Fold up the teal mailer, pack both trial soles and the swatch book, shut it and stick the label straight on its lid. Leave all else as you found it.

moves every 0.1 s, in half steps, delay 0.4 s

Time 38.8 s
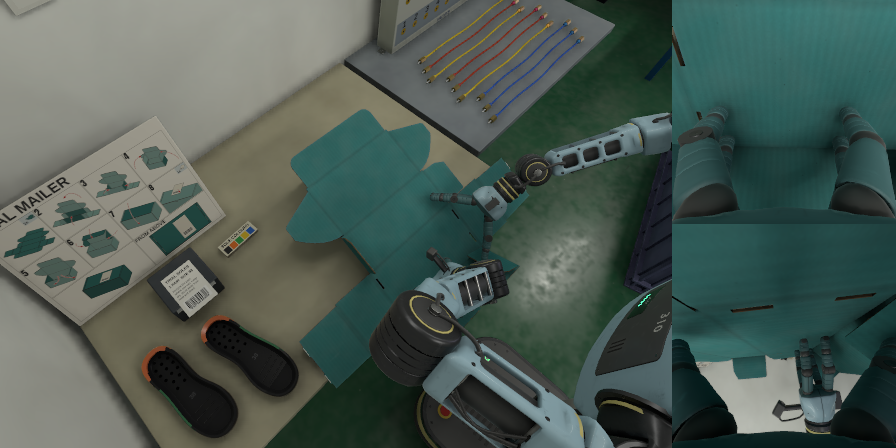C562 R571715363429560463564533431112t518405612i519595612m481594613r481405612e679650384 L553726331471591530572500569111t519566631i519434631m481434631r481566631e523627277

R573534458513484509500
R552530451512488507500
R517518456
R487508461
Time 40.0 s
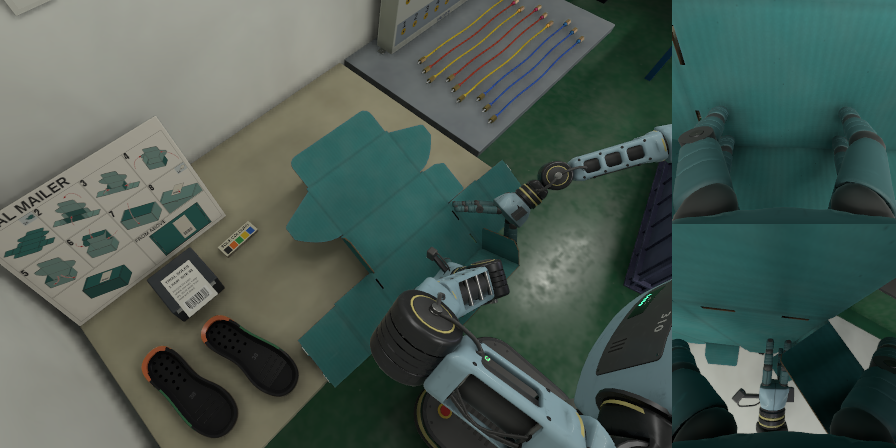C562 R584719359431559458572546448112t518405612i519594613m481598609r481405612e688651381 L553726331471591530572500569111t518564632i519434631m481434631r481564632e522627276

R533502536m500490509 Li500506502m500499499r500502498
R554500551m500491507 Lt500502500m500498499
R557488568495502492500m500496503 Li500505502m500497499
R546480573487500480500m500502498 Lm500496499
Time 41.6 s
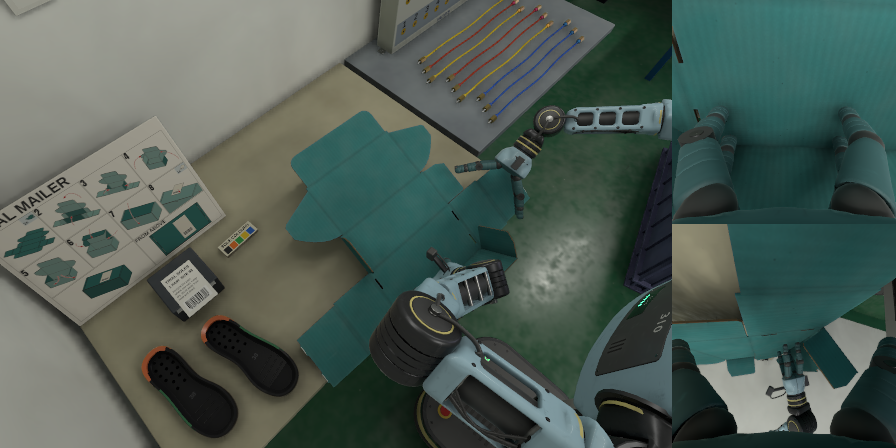C562 R591711384445567450579523444112t518405612i519594613m481593614r481405612e686647382 L553726331471591530572500569111t519565631i519434631m481436632r481566631e523627277

R504494559482496469500 Lr500502500
R506492572478494462500 Lm500493497
R504500573479494459500 Lm500493497
R502520563479494459500 L496506500t500501500
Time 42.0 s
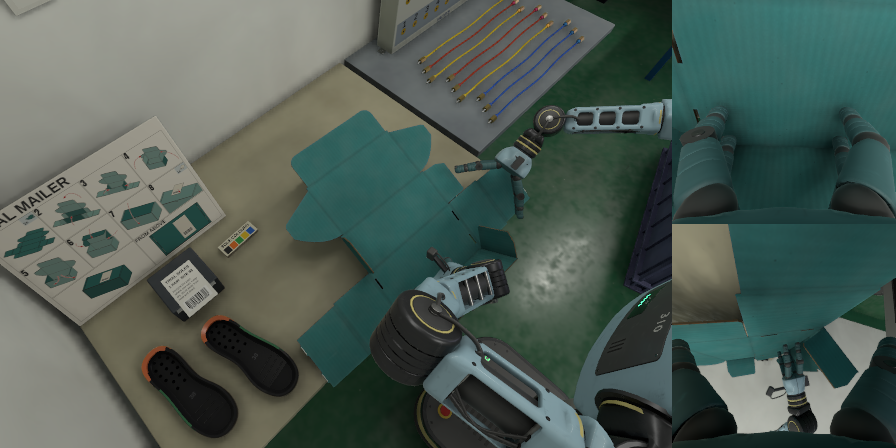C562 R591711385446567449580521444112t518405612i519594613m481593614r481405612e685647383 L553726331471591530572500570111t519567630i519434631m481435632r481566631e523627277

R492538536482496464500
R474552500486496474500 Lt500500501m500499500
R461548473 Lt500499500m500503501r500500499
R456532461 Lt500499500m500505502
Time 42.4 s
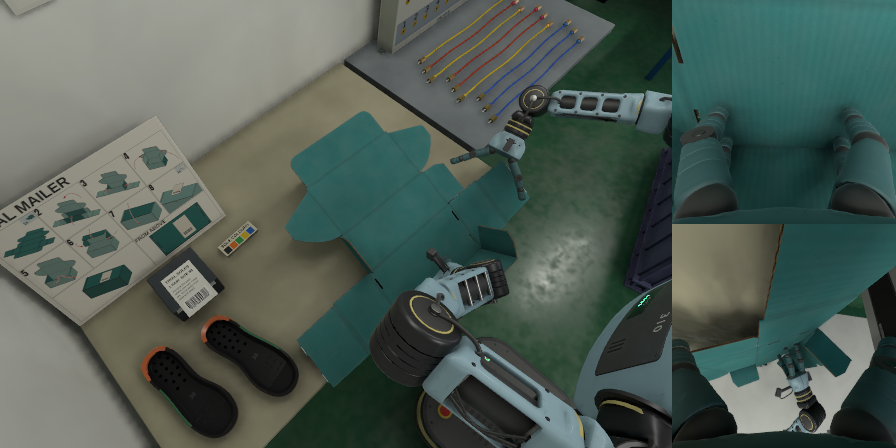C562 R593711396462570439583497445112t518405612i519594613m481593614r481405612e669649386 L553726330471591530572500569111t519568630i519434631m481430629r481567631e523627276

R469504463501500497500 Lt500498500m500506502
R496468467
R515442467e554462513 Lt500498501m500506503r500499500
R519426459r500502502 Lt500495502i500508503m500509504r500495502
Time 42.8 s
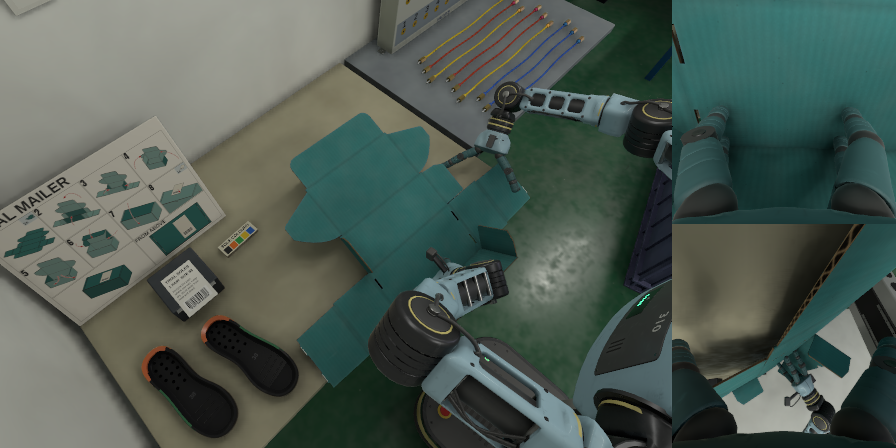C562 R589718397473569433583481448112t518405612i519594613m481593614r481405612e656653385 L552726330471591530572500569111t519568631i519434631m481429629r481567631e522627276

R515424450 Lt500489503i500517504m500517505r500486504
R506428442 Lt500486504i500521505m500520505r500481505
R494436435r500503503 Lt500490503i500515504m500513504r500488504
R479450430 Lt500494502i500510503m500505501r500496501
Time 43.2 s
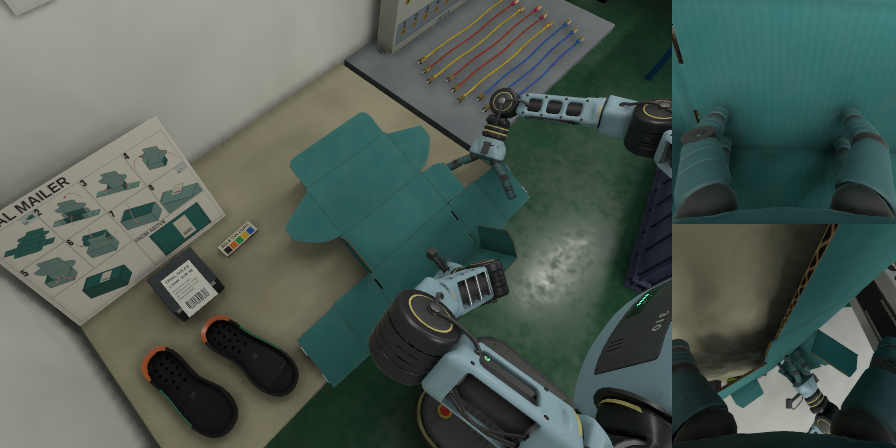C562 R588714392473570433582481447112t518405612i519594613m481593614r481404611e663649386 L553726331471591530572500569111t519567631i519434631m481432630r481566631e523627277

R462466429r500504503 Lt500497502i500507503m500499500r500502500
R446488435 Lt500498501i500505502m500497499r500504499
R436508444r500504503 Lt500498501i500504502m500496499r500505499
R431526459 Lt500499500i500504501m500495498r500506498
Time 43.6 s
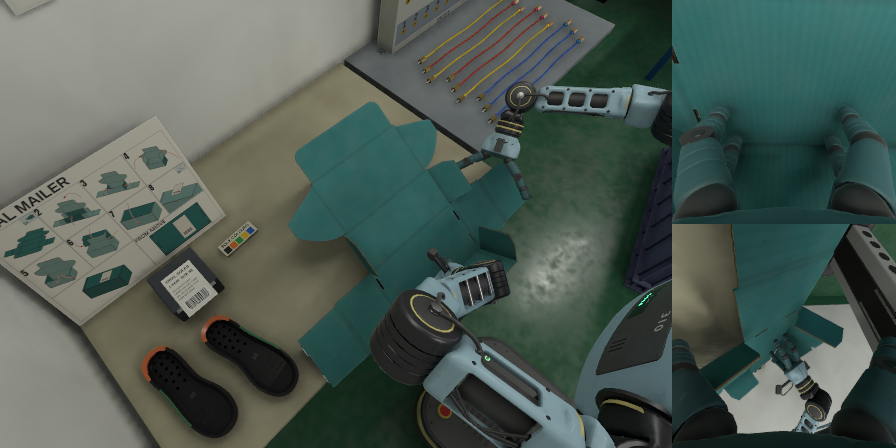C562 R589702382473570434582481447112t518405612i519594613m481593614r481404611e670644387 L553725330471591530572500569111t519564631i519435631m481444634r481555634e523627277

R436534470r500499499 Li500503501
R451534479r500497498 Lm500494498r500506498
R467528485t500501501r500496497 Li500502500r500506498
R480518491 Lt500501500i500501500r500507498
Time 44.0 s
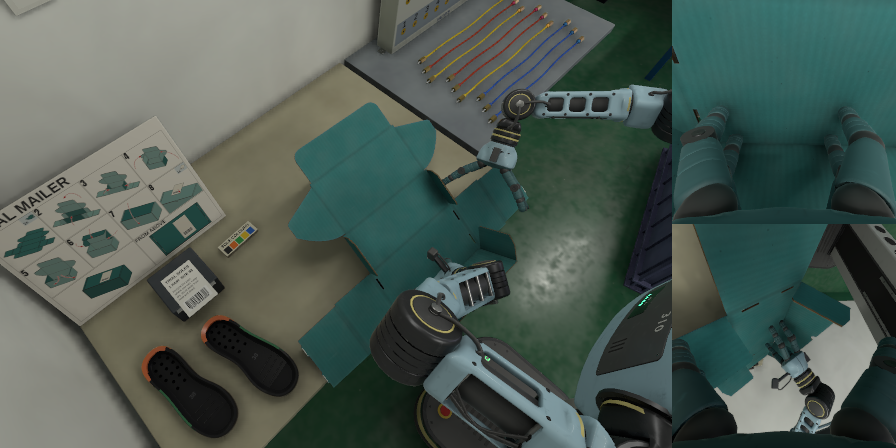C562 R581700372474570433583481447112t518405612i519594613m481593614r481409616e665645387 L553725330471591530572500569111t519565632i519434631m481442634r481557634e523627277

Lt500502499i500498499m500491497r500510497
Rr500499499 Lm500490497r500512497
R504498502 Lt500501500m500488497r500513496
R517490508 Li500499500m500488496r500511496
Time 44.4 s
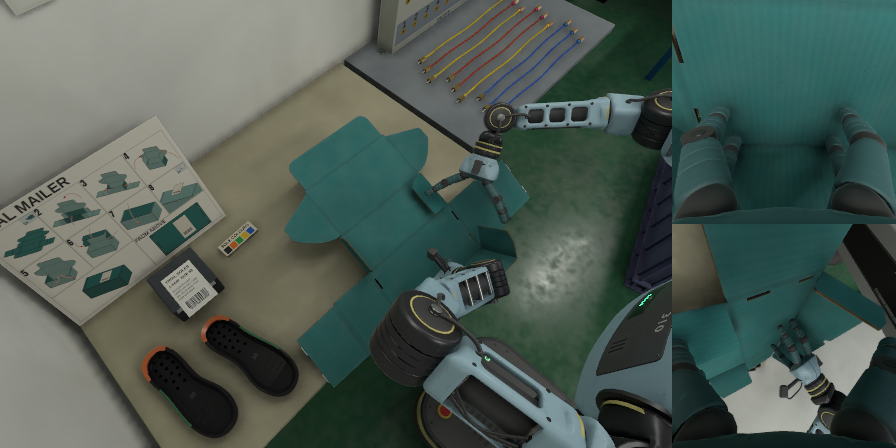C562 R573705369474570433583481447112t519405612i519594613m481593614r481407614e658647386 L553725330472591530572500569111t519564632i519436632m481442633r481557633e523627276

R535480518t500502502 Lm500490496r500511496
R559468529 Lm500489496
R570470543t500501501
R574484560 Lm500490496r500501499
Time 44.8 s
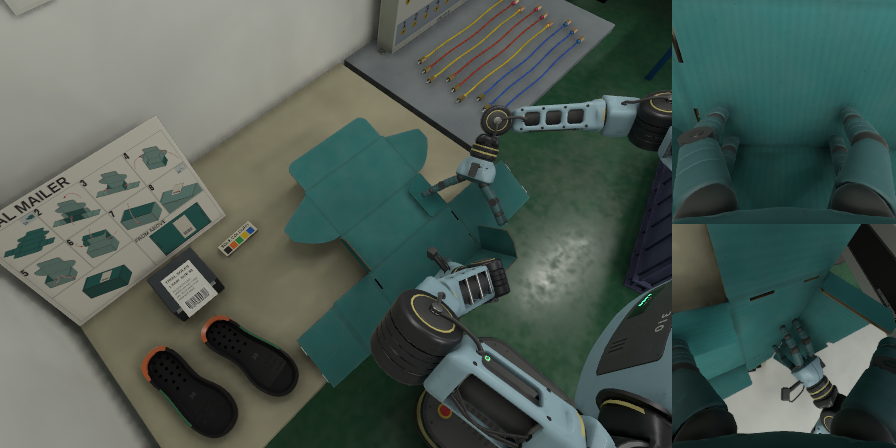C562 R573706369474570433583481447112t518405612i519594613m481593614r481406613e659647386 L553725331472591530572500569111t519566631i519434631m481438632r481563632e523627277

R559514574t500499499 Lr500496501
R531544578 Lm500490495r500494502
R496566569 Li500501501
R466578555 Li500502501m500490495
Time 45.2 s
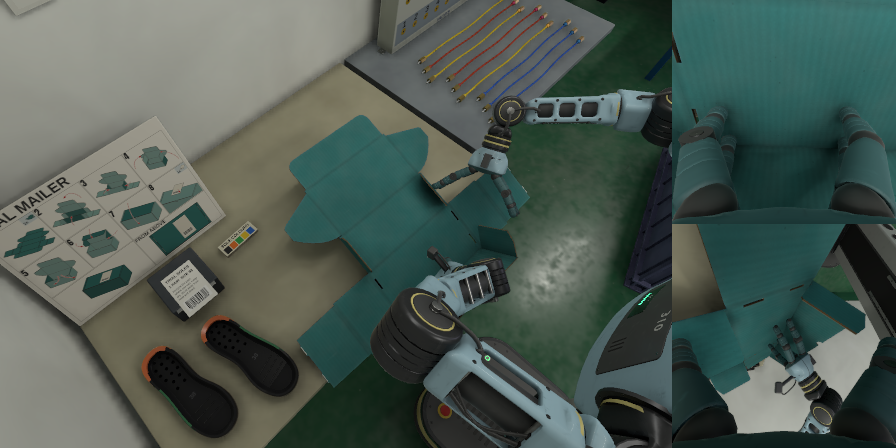C562 R582701375473570433583481447112t518407614i519594613m481593614r481405613e668645387 L553726331471591529572500570111t519566631i519433631m481436632r481572629e523627277

R453576542 Lt500501499m500490495r500497501
R454564529 Lm500490495
R466544517 Lr500496501
R479524508 Lr500495502
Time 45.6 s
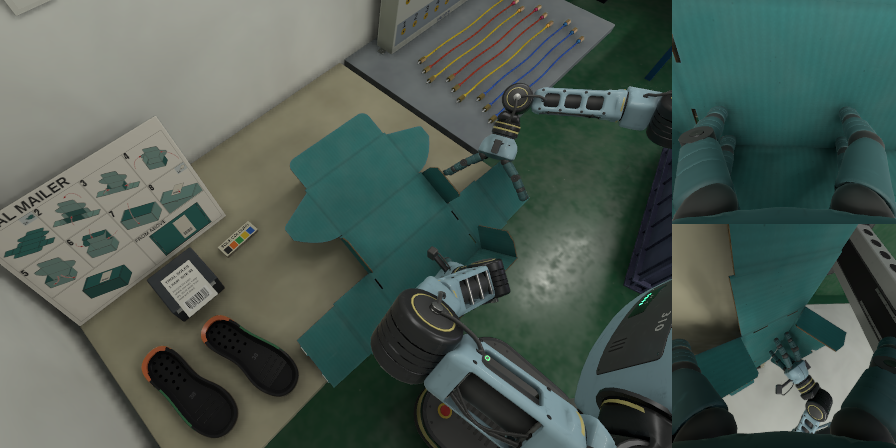C562 R587708387474569432583480448112t518406613i519594613m481593614r481405613e662649386 L553726331471591530572500570111t519566631i519433631m481435632r481569630e523627277

R489510502 Lm500495498
Lm500497499r500493503
Lm500499500
Lm500501501r500492504
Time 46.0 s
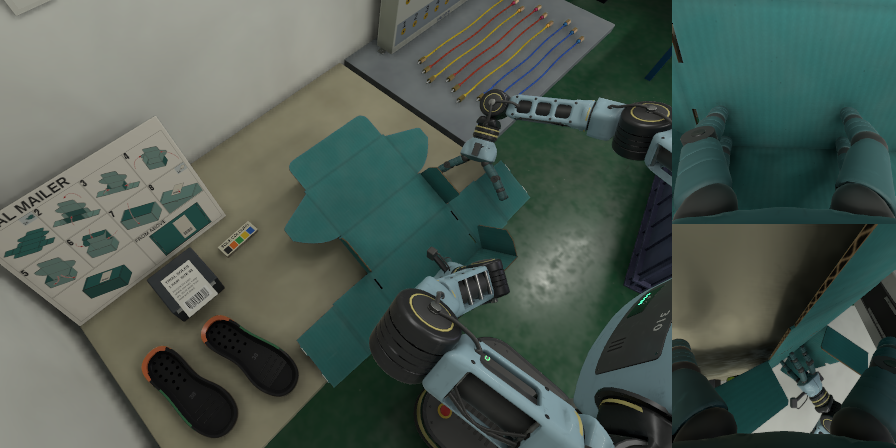C562 R581718392474569432583480448112t518406613i519594613m481593614r481405613e650654384 L553726331471591530572500569111t518567631i519434631m481429629r481569629e523627277

Lt500499500m500503501r500492504
L494508499502498503500t500499501i500502500m500504502r500491504
L494508499507498507500m500505502r500490504
L494510499509498511500m500505503
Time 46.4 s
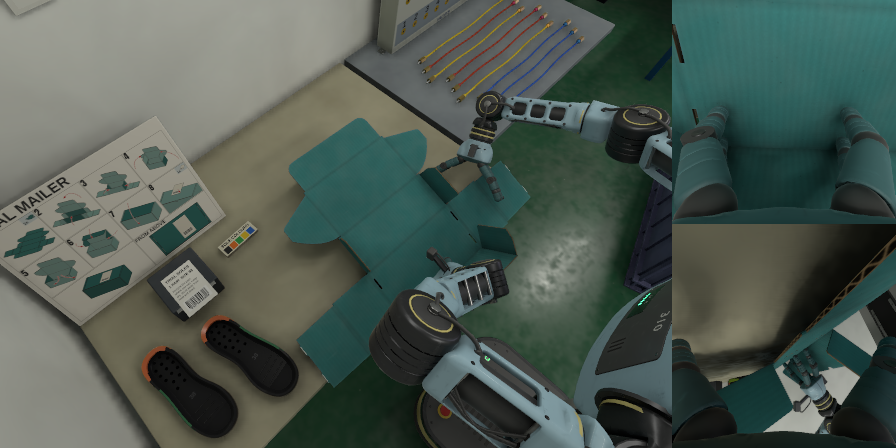C562 R580719393474569433583481448112t518406613i519594613m481593614r481405613e649654383 L553726331471591530572500569111t518567631i519434631m481427628r481569630e523627277

L494510499509500511500m500506503r500489504
L494510499507500507500m500507503
Lm500508503r500489504
Li500502501m500509503r500488504
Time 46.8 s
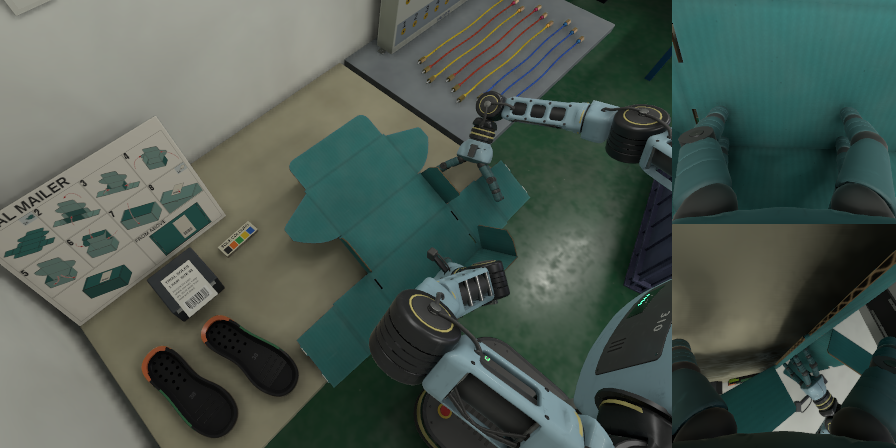C562 R580719393474569433583481448112t518406613i519594613m481593614r481405613e649654383 L553726331470590532572500569111t518566631i519434631m481428629r481569630e523628277

Lm500510503
Lm500511504r500487504
Li500502502m500511504
R494498490 Lm500512504r500487504
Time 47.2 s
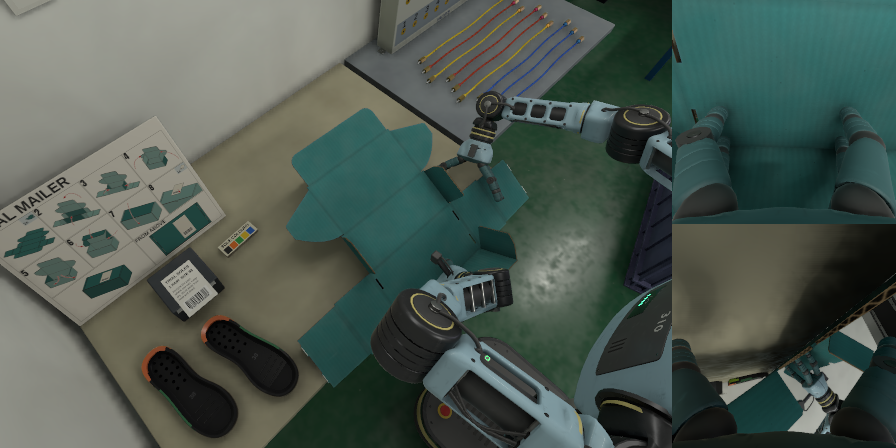C562 R580719393474569433583481448112t518406613i519594613m481593614r481405613e649654383 L553726331466587536572500569111t519566631i519434630m481429629r481568630e523629278

R481494474500502500500 Lt500499500r500487504
R467492459500504500500 Li500503501m500513505r500487504
R456492452e497492502 Lr500486504
R457490459 L490506504500498500500m500512505
R468484475500498504500 L488502510502498499500m500512504
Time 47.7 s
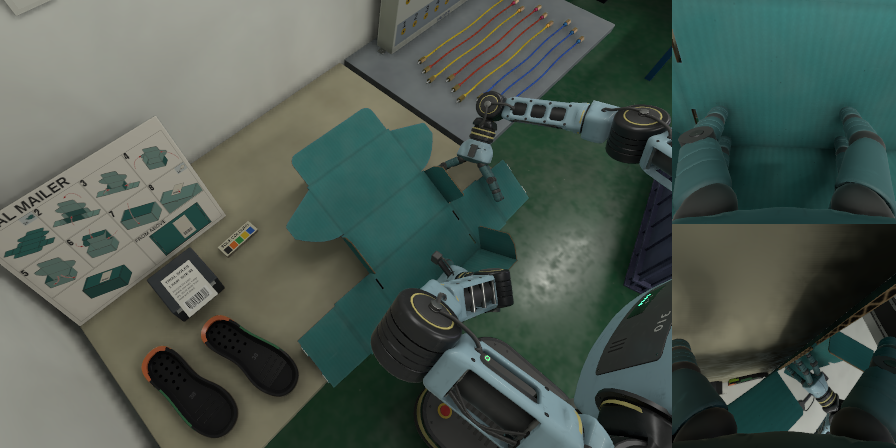C562 R580719392474569433583481448112t518406613i519594613m481593614r481405613e649654383 L553726331466587536572500569111t519566631i519433631m481431629r481568631e523629278

R478482495498496508500 L482498516500496496500m500512504
R483484511498494508500 L479494523496494493500
R480494517496494509500 L473492529490494488500m500512504
R477502519496494509500 L471494533483494480500r500490503
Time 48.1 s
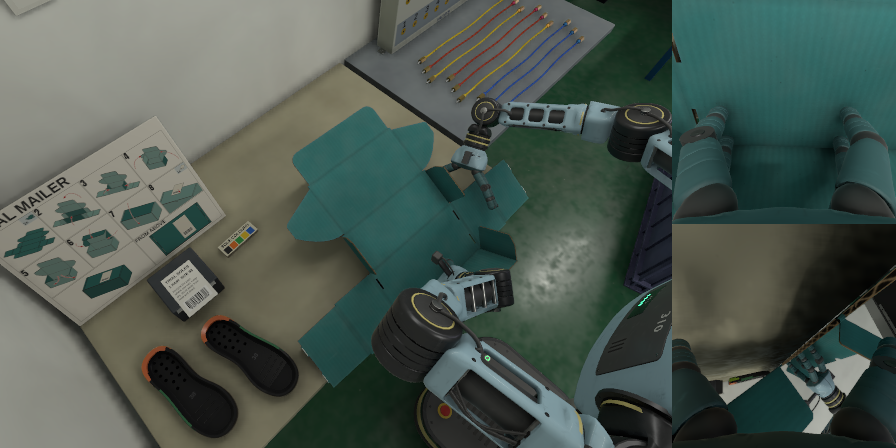C562 R573717385473569433582481446112t518406613i519594613m481593614r481405613e649653384 L553726331466587535572500569111t519566631i519434631m481433631r481566631e523629278

R479508518496496509500 L471496533477494475500r500491503
R483510514498498508500 L475502528473496472500r500492503
R488514508498498508500 L479508523472496471500t501499501i500504502m500509503r500493503
R494516502498498508500r500501501 L483512518470498472500m500507502r500494502
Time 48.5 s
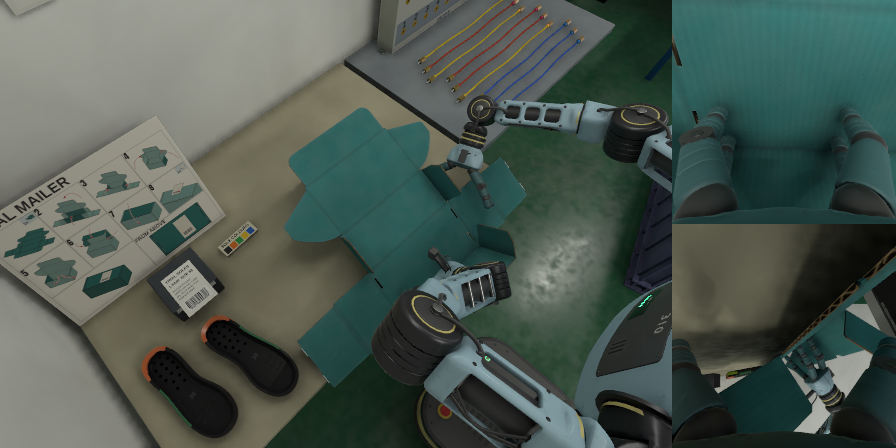C562 R571715386472568432584484449112t518406613i519594613m481593614r481405613e646653383 L552725332469589532571499571111t518566631i519434631m481435632r481563632e523628277

R498516497498498511500 L484514515470498472500t502499501r500495502
R503510493498498511500 L487516513472498475500i500505502m500505501r500497501
R507504488498498511500 L489518512478498481500t503499500m500502500r500499500
R514494484499498510500r500502502 L491518508485498488500t504499500i500506502r500501499
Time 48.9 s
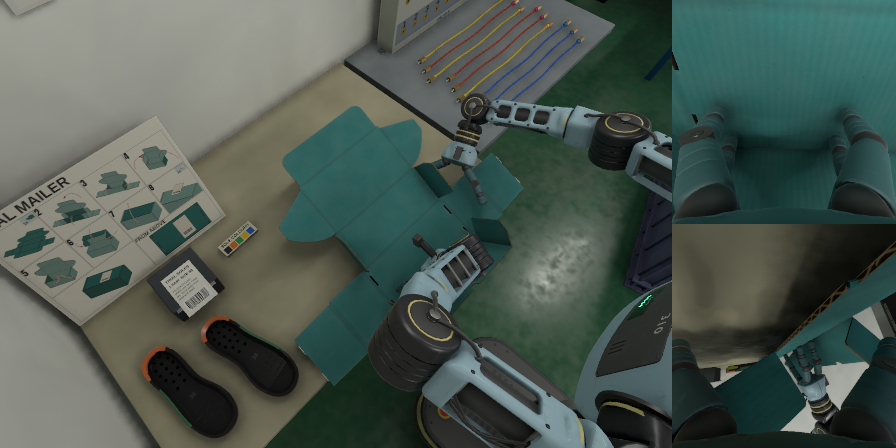C562 R568717388469565430586487451112t518406613i519594613m481593614r481405612e638656379 L550723336485598516569499572111t517566631i519433631m481438633r481561633e522627275

R518488479499498510500 L493516507m500499500r500503499
R523482476499498510500r500503503 Lt505500500i500507502m500498499r500504498
R523484473498496511500 Li500508502m500497499r500505498
R525486472498496511500 Lt505500500i500508503m500497499r500506498
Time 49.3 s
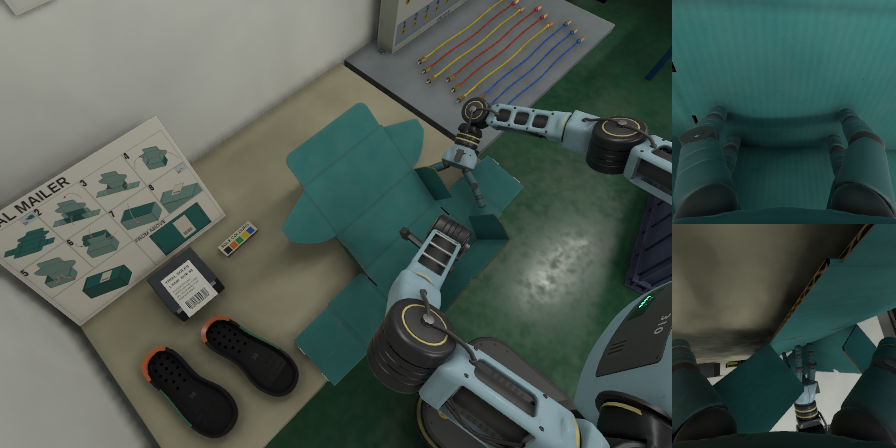C562 R568718387466561429587490451112t518406613i519594613m481593614r481404611e641657380 L549724336499600503569499572111t517565631i519432630m481440633r481559634e522631275

R527492471498496511500r500504504 Lm500496499r500506498
R525496472498498511500r500505504 Li500509504m500495499r500505499
R524498475499498510500r500505505 Lm500495499r500504499
R519498478498498508500r500505505 Lm500494499r500504499
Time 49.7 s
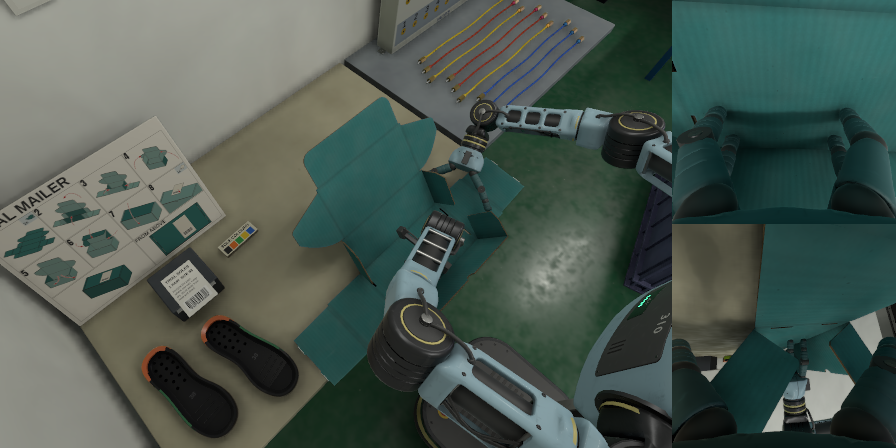C562 R572716384464559428587494452112t518406613i519594613m481593614r481404611e651656383 L549724337501600501569499572111t518566631i519432630m481439632r481562632e522631276

R514500484r500504503 Li500509503m500494498
Li500510503
R503500493 Lm500493497
Lm500493497
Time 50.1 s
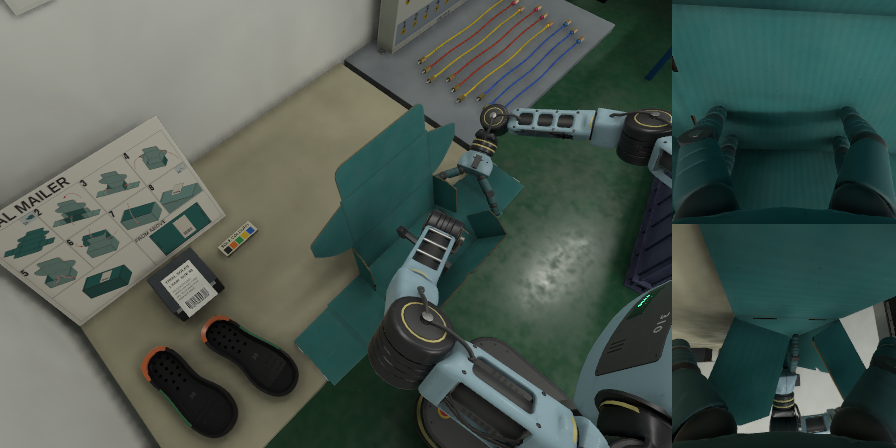C562 R576715380461556427588498452112t518406613i519594613m481593614r481405612e659656384 L549724337500600500569500572111t519566631i519433631m481437632r481566631e522632276

Lm500492497r500501499
Lt502500501m500492496
R500500496501498502500r500499500 Lm500491496
R498504494503500505500r500499499
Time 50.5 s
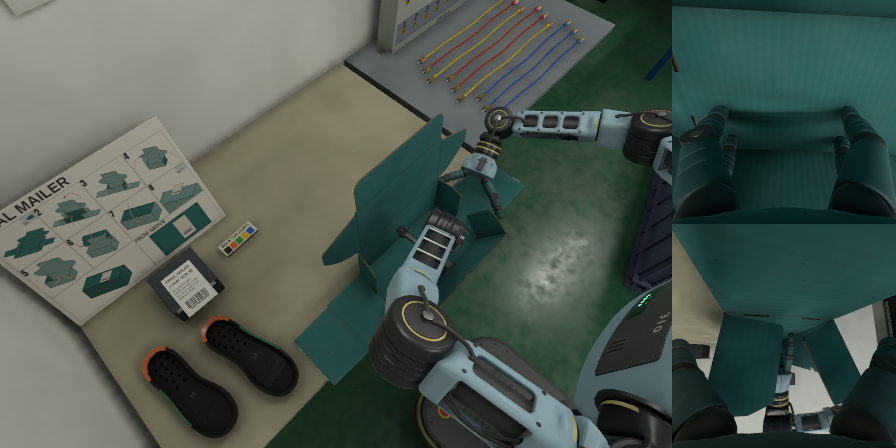C562 R577715379461555426588499453112t518406613i519594613m481593614r481408615e660657384 L549724337500600499569500572111t520566631i519434631m481437632r481567631e522632276

R497508492506502510500r500499500 Lt501500500m500492496
R497514488512506519500r500501501
R496518483516510525500 Lm500500499r500499500
R494520480518516529500 Lt501499500m500505502
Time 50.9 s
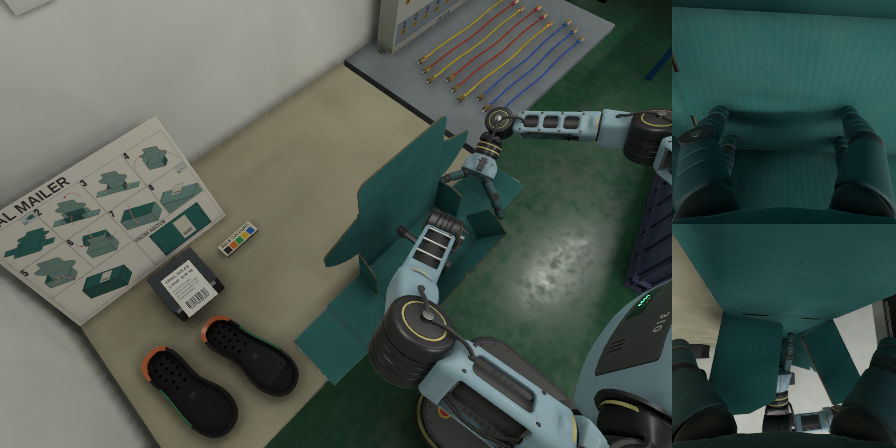C562 R577715379461555426588500453112t518406613i519594613m481593614r481407614e660657384 L549724337500600500569500572111t520566632i519434631m481433631r481567631e522632276

R492520477518520529500r500504504 Li500507503m500506503
R489516471512526523500r500505504 Lr500499501
R485508469504530517500
R482496469489528512500r500506505 Lt501499500m500504502r500498501
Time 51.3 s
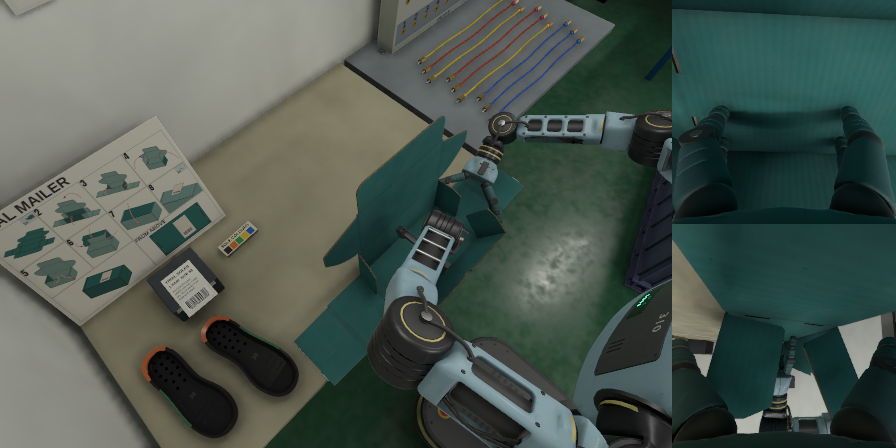C562 R576718377452554431585511449112t518406613i519594613m481593614r481403611e667658383 L548725337500600500569500572111t519567631i519435631m481428628r481568630e522632276

R482488471478522510500r500504503 Lr500498501
R483478473467512507500 Lm500505502
R484466475460506504500r500501500
R487460475456500502500r500500499 Lm500505502
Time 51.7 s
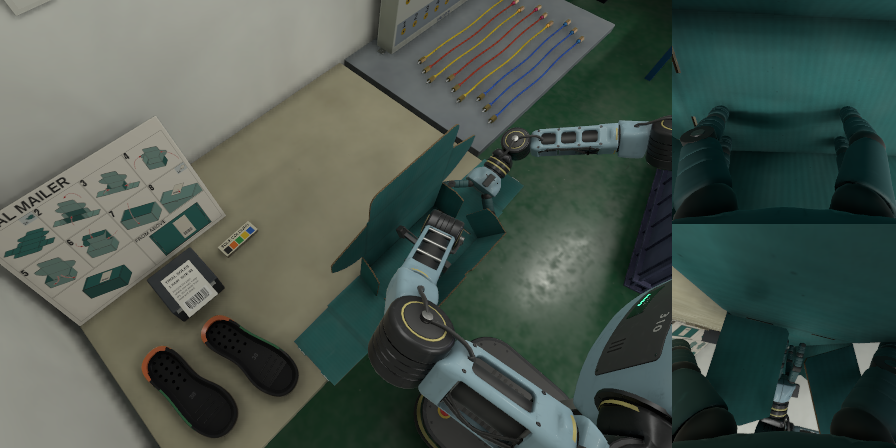C562 R574720374435551443574524437112t518406613i519595612m481593614r481406613e675660382 L549724337500600500569500572111t519566631i519434631m481431630r481567631e522632276

R489460479459498502500r500499498 Lt501502499m500505502
R490466480465498501500m500499501r500497497 Lm500505502
R491472482475498502500r500495496 Li500509503m500505502
R495482482486498500500r500494495 L504514495t500502500m500505502
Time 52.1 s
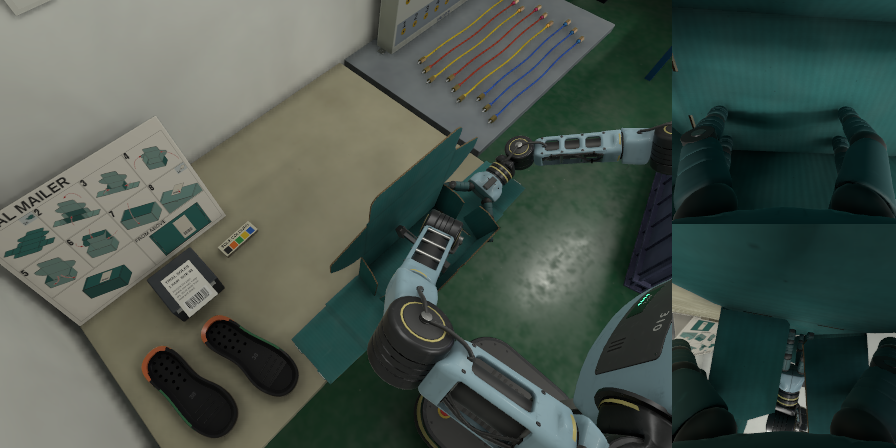C562 R572716372430537439569514429112t518406613i519595613m481595612r481410616e675663380 L548724337500600501570499572111t519565631i519433631m481432630r481565631e521631275

R502488480m500499501 L508512490i500510503
R504492483r500497497 Lt500502500
hold
R500494488 L507512493t500502499r500501500
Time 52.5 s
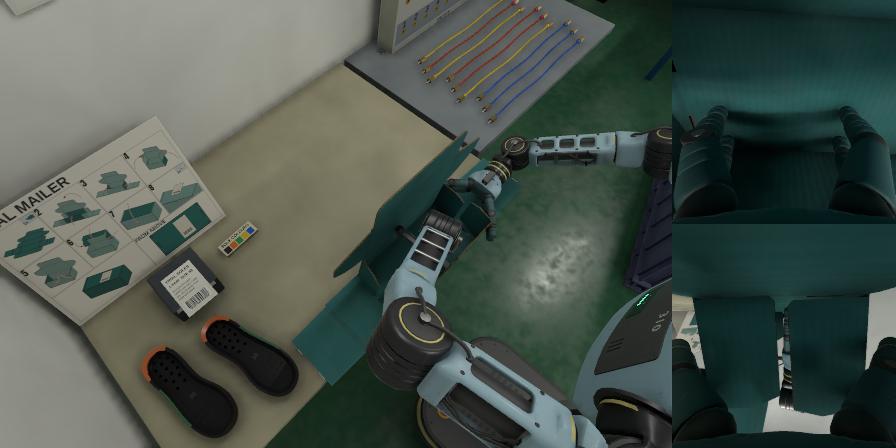C562 R571711370430524433569501428112t518406613i519595613m481595612r481408615e673664380 L548724337500600501569499573111t519565631i519433631m481433631r481566631e522631275

Lr500501500
Rm500498502 Lr500500501
Lr500499500
Rr500500499 L507512493
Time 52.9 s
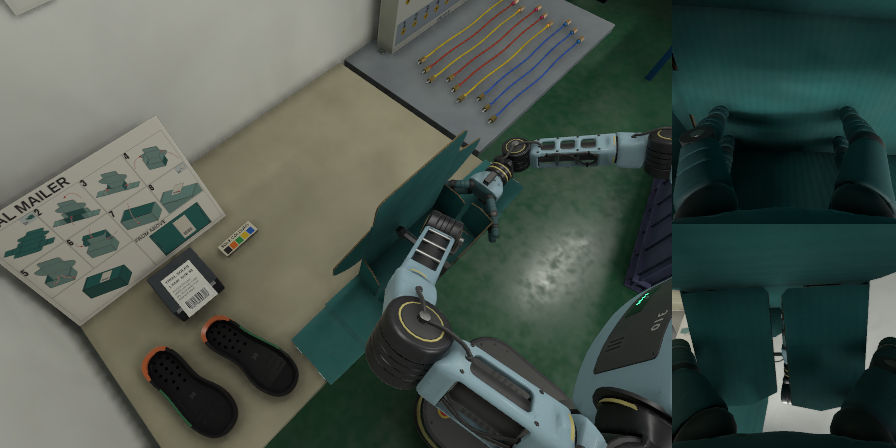C562 R572711369430523433569499428112t518406613i519595613m481595612r481405612e675664380 L548724337499600501569500572111t519566631i519434631m481434631r481566631e521631275

L511512488t499502500
L515510486e504502507
R497494488r500498498 L517510482e503502505
L515510483e503502505
R497496488r500496496 Li500507502m500503501
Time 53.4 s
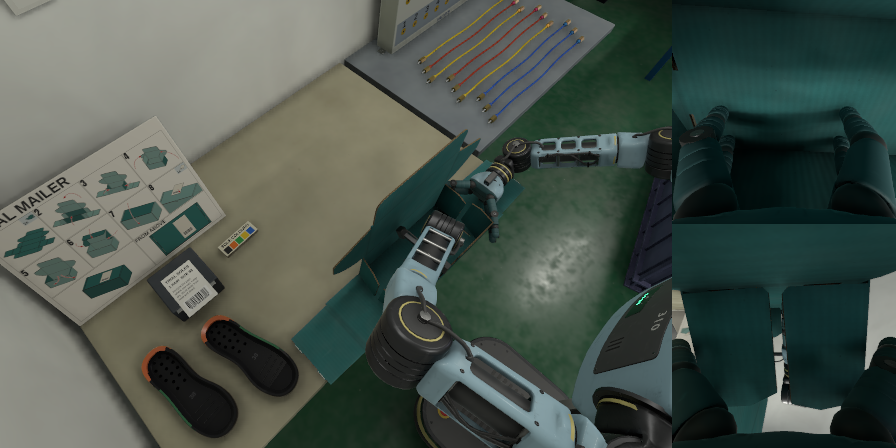C562 R572711369429523433569499427112t518406613i519595613m481595613r481405612e675664380 L548724337499600501569500572111t519566631i519434631m481434631r481566631e522631275

Rr500497497 Lt499502499
Rm500497502 Li500506502
hold
Rm500497502 Li500505502
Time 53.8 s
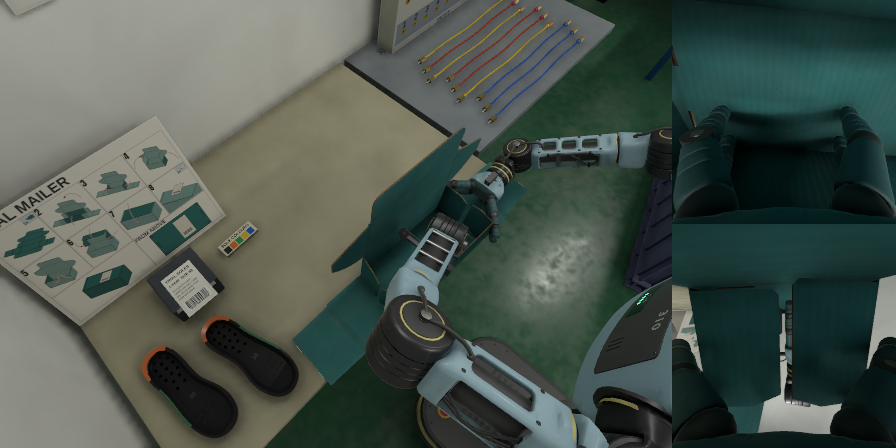C562 R573711368429522433569499427112t518406613i519595613m481595612r481406613e675664379 L550724335499600501569500573111t519566632i519436632m481435632r481566631e521630275

Lt499502498m500502500
Rm500501500 Li500504502
R497496492503500501500m500502499r500499499 L506510494
R501496490503502501500m500501499 L504510495m500502501
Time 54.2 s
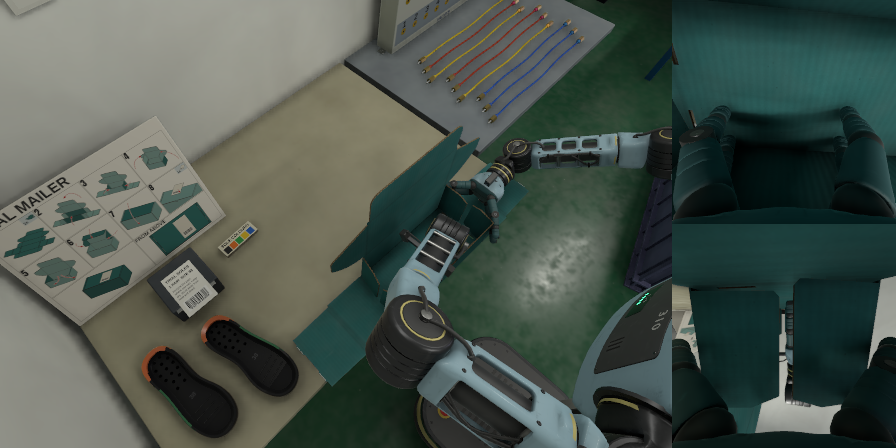C562 R573711368430523433569499428112t518406613i519595613m481592614r481405612e675664379 L550724335499600501569500573111t519566631i519436631m481435632r481566631e522630275

R504504491499504503500 L502510496
R502514492495502508500m500497502r500501500 L501510497i500503501m500500501r500501500
R500518493494500509500m500496503r500501501 L499496498t499504499i500502500m500499500r500503499
Rr500501501 L498476497i500501500
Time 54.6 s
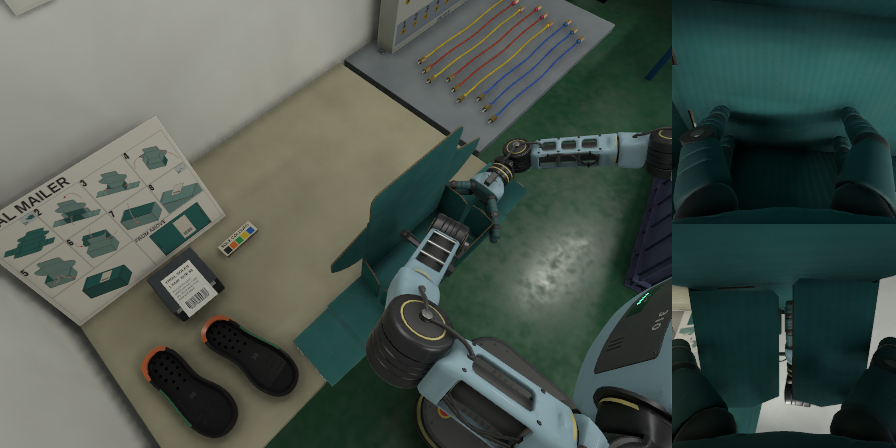C562 R573711368429523433569499427112t518406613i519595613m481596611r481404611e676664379 L550724335499600500569500573111t519566630i519435632m481435631r481566631e522630275

L495442496t500502500i500500499m500498499r500503499
L491406496t501499501i500497499r500501499
Rm500502498r500502501 L490378495t501498501i500496499
Rr500502502 L487366491
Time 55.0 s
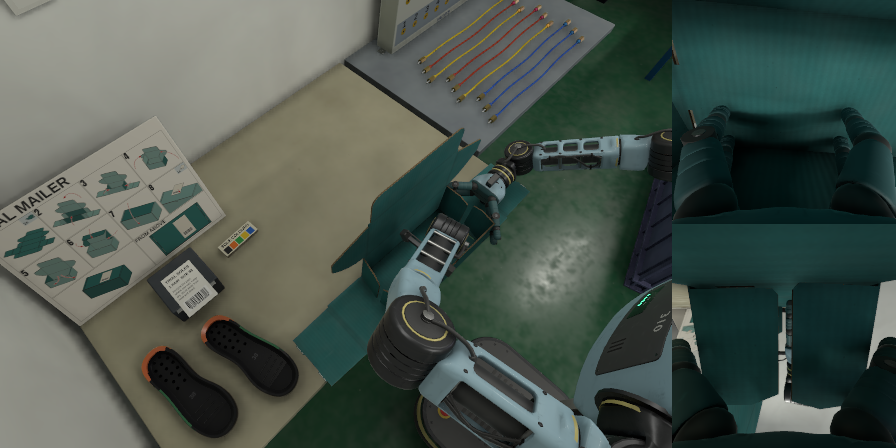C562 R573711368428521434568500426112t518406613i519595613m481594613r481406613e676665379 L550724335499600500569500572111t518568630i519435632m481434631r481566631e522630276

Rm500503497r500502502 L478370476i500498499
Rm500503497 L465384453e481440425
Rm500504497 L449424423507494493500e467460386
R504510491491494508500m500504496 L437468400516488485500e457494343
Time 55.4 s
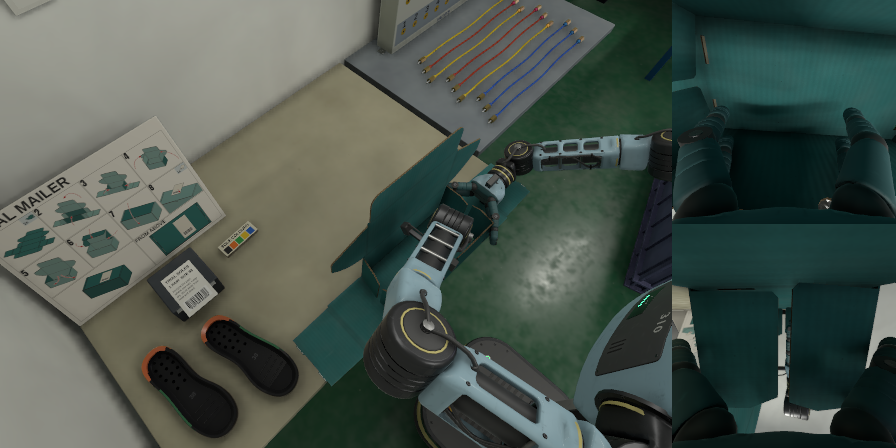C562 R573712368428522434568500426112t518406613i519595613m481591615r481404611e676664379 L549712334500600500569500573111t518569630i519434631m481433631r481568630e520624272

R505508492490494511500m500503497r500503502 L430506383525482477500
R508502495486494516500r500503503 L429524377531478473500
R508498497482496521500m500499501r500503503 L431532376534476471500
R510496501481496522500m500498501 L432534378534476471500
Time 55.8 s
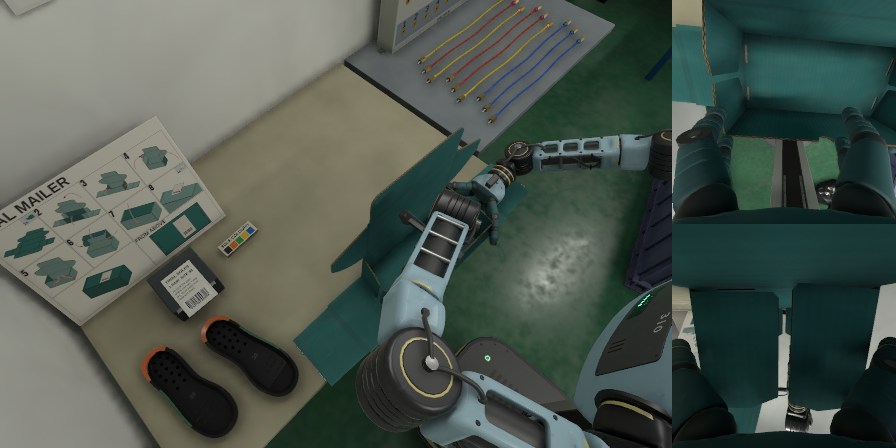C562 R573712368428523434568500426112t518406613i519595613m481595612r481404611e676664379 L543692326501600503568497574111t519568630i519432630m481432630r481568630e514614253

R509498499480496520500m500498502 L433536379534476471500
Rm500498502 L433536379534476471500
L433536379533476474500
Rm500499500r500503502 L432536378533476474500
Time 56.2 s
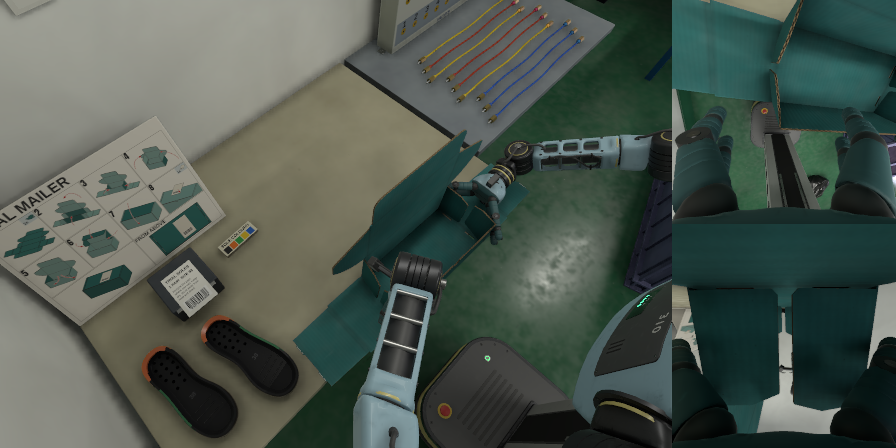C562 R574711368429520433568500427112t518406613i519595613m481597610r481405613e676665379 L533694309513597519558477578111t519568630i519432630m481432630r481568630e512621226

L432536378533476474500
L431536380534478471500
L432540382534478471500
Rr500499499 L434544385535478473500e534504476
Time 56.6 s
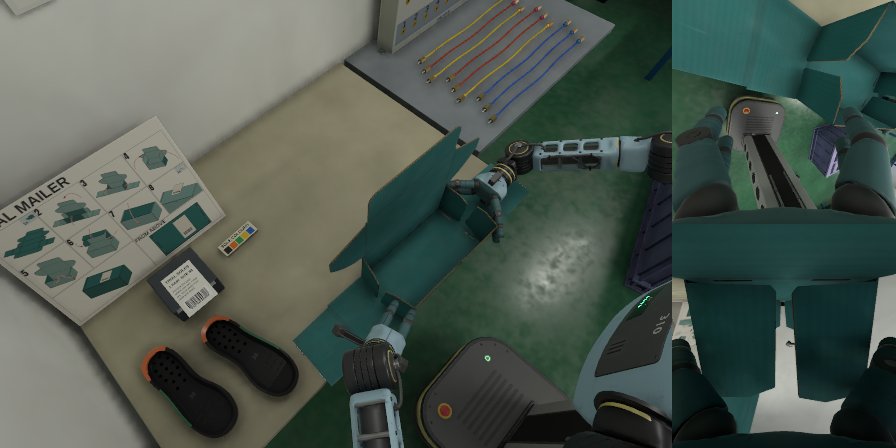C562 R574709368428516432569500427112t518406613i519595613m481595612r481405612e676666378 L520701286526586544539449577111t519568630i519432630m481432630r481568630e529637189

R502510496489498512500m500505496r500498498e487516494 L440564398532478475500e498492501
Rm500505495 L452588417527482478500e457484530
Rm500505495r500497498 L466612446517486486500e420482560
Rr500497497 L479628471
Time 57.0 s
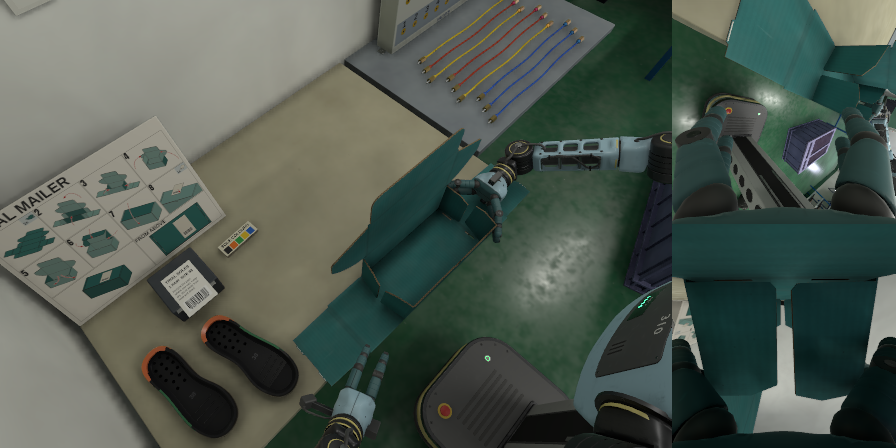C562 R574709368428515432569500427112t518406613i519595613m481590616r481409615e676666378 L509707266532570564519429568111t519568630i519432630m481432630r481568630e541642179

Rm500505495r500498498 L488636489e402510610
L494634499498498504500e417542612
Rr500502502 L500618504e448564590
Rm500505495r500503503 L504594507e474566564
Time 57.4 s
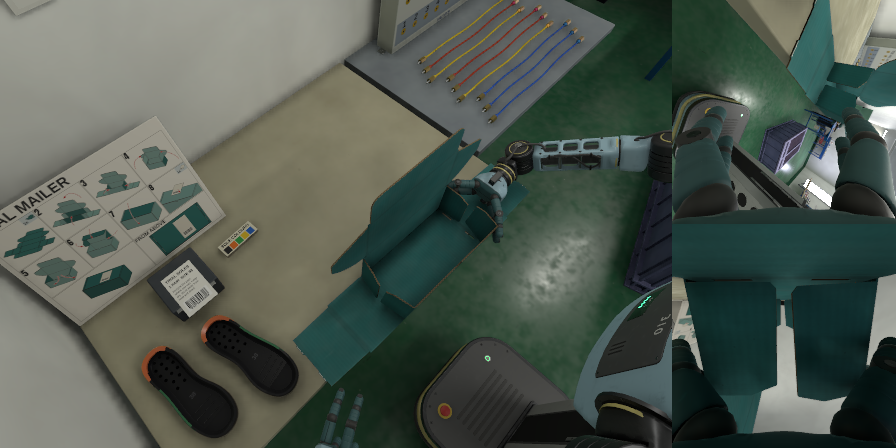C562 R574709368428515432569500427112t518406613i519595613m481593614r481407614e675665379 L502718254533556576504419558111t519568630i519432630m481432630r481568630e535640183

Rr500504503 L507560507e491550534
Rr500504503 L505530504
Rr500504503
Rm500501499 L503502501
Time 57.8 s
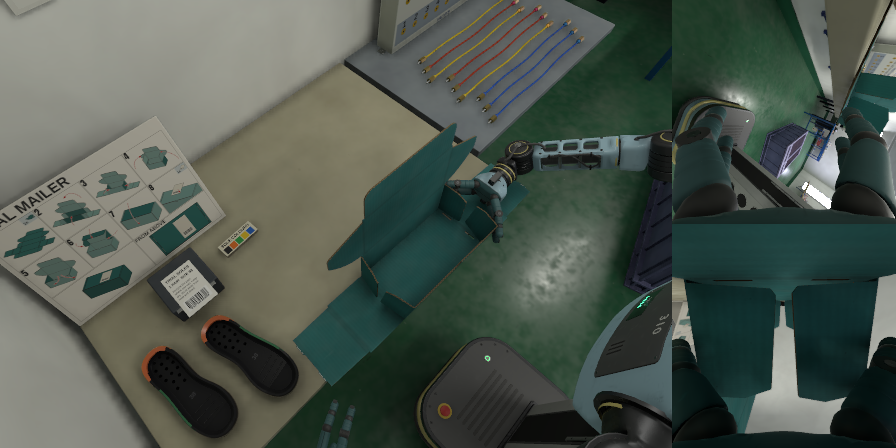C562 R574709368428516432569500427112t518406613i519595613m481594613r481403610e676665379 L500740252532555577503418558111t519568630i519432630m481432630r481568630e520644201

Rm500498501
Rm500497503
Rm500497503r500498498
Rm500499501r500497497
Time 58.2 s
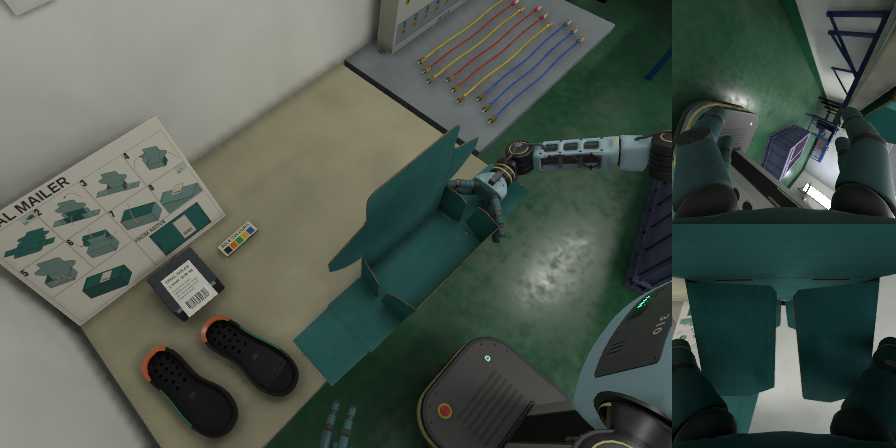C562 R574709368428515432568500427112t518406613i519595613m481598609r481408615e676665379 L500748252532556577503418558111t519568630i519432630m481432630r481568630e519650206

L500498504
Rr500497497
Rr500497497
Rr500496496
